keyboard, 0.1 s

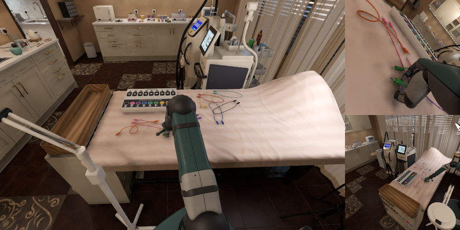R -41 813 733, 8 100 3, -30 -1 96, 2, tips 18 32 106, 19 55 108, 7 44 64. Base. Head -31 41. Camera 809, 0 65 76, 100 0 0

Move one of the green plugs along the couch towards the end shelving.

> x2
